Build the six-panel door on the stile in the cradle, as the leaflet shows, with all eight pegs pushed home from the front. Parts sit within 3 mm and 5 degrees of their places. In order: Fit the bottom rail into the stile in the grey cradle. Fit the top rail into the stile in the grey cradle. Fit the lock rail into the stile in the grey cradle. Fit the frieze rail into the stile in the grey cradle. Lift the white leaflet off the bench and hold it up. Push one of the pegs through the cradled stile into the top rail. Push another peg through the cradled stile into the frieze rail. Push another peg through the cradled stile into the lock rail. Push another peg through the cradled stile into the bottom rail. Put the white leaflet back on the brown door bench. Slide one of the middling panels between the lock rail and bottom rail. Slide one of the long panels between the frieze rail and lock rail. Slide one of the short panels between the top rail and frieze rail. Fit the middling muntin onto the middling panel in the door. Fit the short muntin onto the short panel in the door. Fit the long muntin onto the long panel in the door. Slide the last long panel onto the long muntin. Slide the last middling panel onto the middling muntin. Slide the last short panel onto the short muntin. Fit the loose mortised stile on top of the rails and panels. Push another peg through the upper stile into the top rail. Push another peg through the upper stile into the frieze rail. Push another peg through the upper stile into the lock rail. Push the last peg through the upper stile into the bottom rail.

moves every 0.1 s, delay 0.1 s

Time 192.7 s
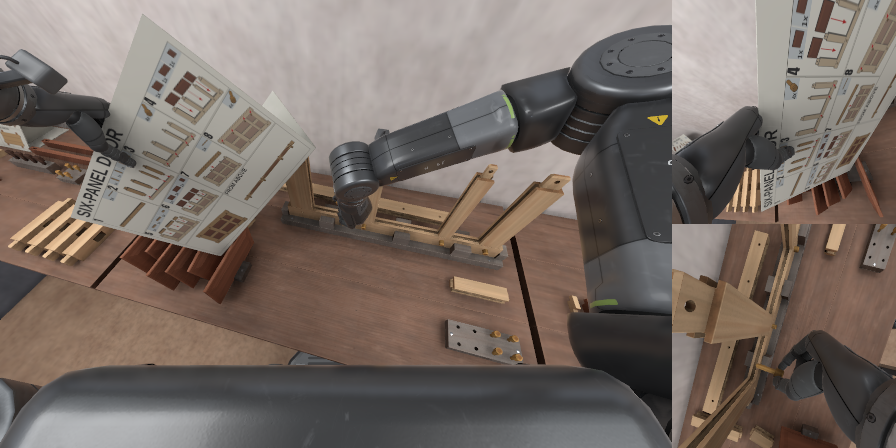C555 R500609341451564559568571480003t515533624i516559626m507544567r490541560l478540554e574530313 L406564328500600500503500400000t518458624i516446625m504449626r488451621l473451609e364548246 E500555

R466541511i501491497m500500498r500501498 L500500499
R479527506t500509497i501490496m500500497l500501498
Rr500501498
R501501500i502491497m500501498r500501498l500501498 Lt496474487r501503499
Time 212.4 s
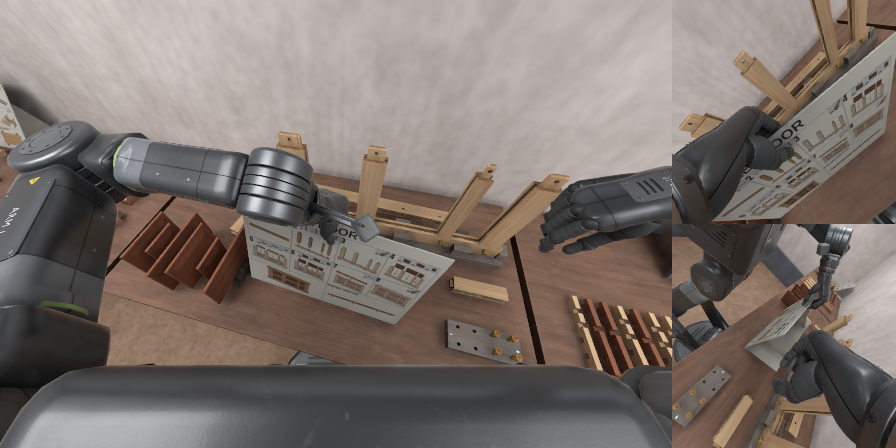C555 R587575291500600500400500506011t515529624i515565625m506544574r490540566l479539559e636538222 L497594306497599490455490411000t517459624i521446625m504449626r487452622l473451609e410552308 E500555

L491509502
L491509502
L492509502
L492509501e491502495
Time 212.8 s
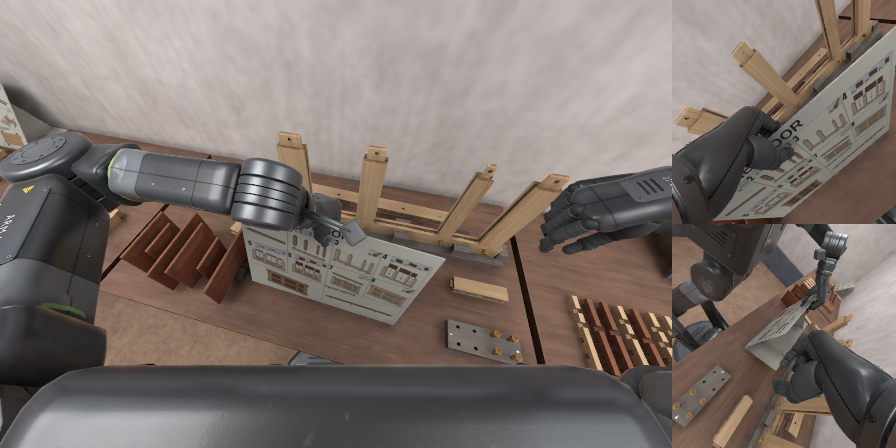C555 R587575291500600500400500506011t515529624i515565625m506544574r490540566l479539559e636538222 L494597307497599490455490411000t517459624i521446625m504449626r487452622l473451609e406555306 E500555

L492509503e491500495
L494510509497500501500e494501496
L497511515494500502500t504473487
L502510522491500503500
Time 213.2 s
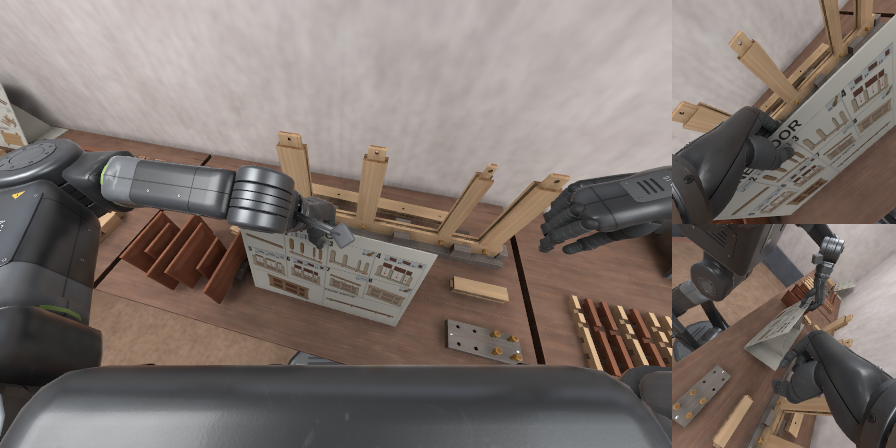C555 R587575291500600500400500506011t515529624i515565625m506544574r490540566l479539559e636538222 L491601309497599488455488411000t517459624i521446625m504449626r487452622l473451609e402556304 E500555

L505510526489500503500
L507510526489500503500
L506511525490500503500
L505510521491500503500
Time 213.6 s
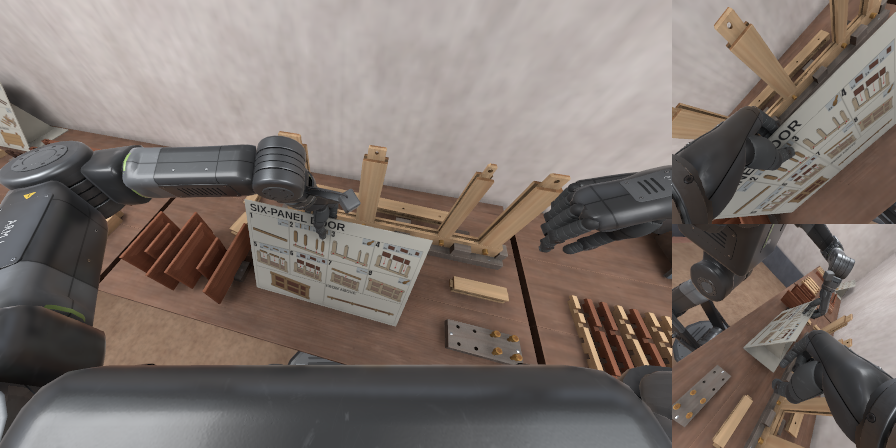C555 R587575291500600500400500506011t515529624i515565625m506544574r490540566l479539559e636538222 L492605317494597476456476414000t518459624i521446625m504449626r487452622l473451609e405557305 E500555

L504508517493500502500
L502506511495499502500
L501504507497499501500
hold
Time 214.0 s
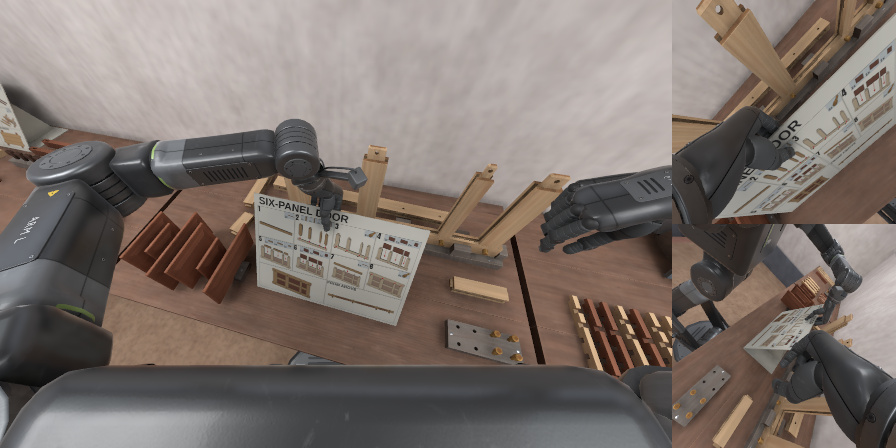C555 R587575291500600500400500506011t515529624i515565625m506544574r490540566l479539559e636538222 L494609324491593464457464418000t518459624i521446625m504449626r487452622l473451609e410558307 E500555

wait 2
L499501500t501486495i499510496m501503498r501502499
Lt500499500i500501500m500501500r500501500
Lt500501500i500499500m500499500r500499500l500499500
Lt500501500i500498500m500498500r500498500l500498500
Lt500501499i500498499m500497499r500497500l500497500
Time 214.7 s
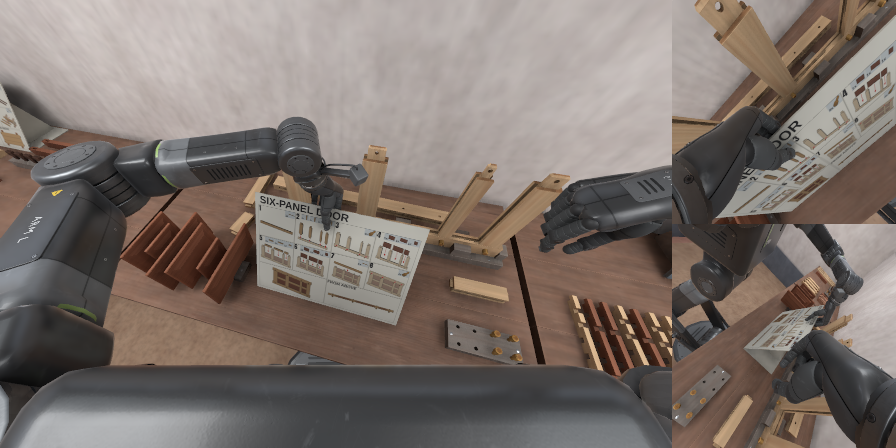C555 R587575291500600500400500506011t515529624i515565625m506544574r490540566l479539559e636538222 L494609326491592462457462418000t518461625i522445625m504448626r487451622l473451609e410559308 E500555

Lt500502500i500497500m500497500r500497500l500496500
Lt499508499i500492500m500490500r500489500l499488501
Lt498513500i500487501m500486500r500485500l499485500
Li500489500m500487499r501488500
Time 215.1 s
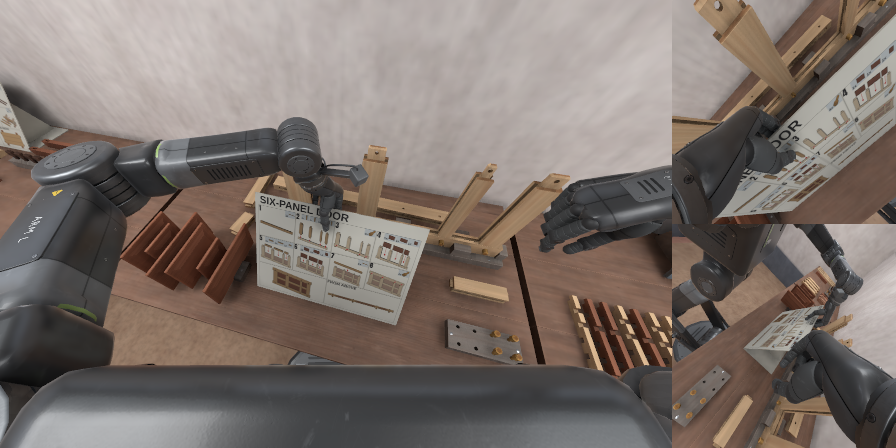C555 R587575291500600500400500506011t515529624i515565625m506544574r490540566l479539559e636538222 L494609326490592462457462418012t517466624i522438625m504440626r487443622l472442610e410559308 E500555

Lt498507500i499495500r500490500l501492500
Lm500498500l500493500
hold
hold
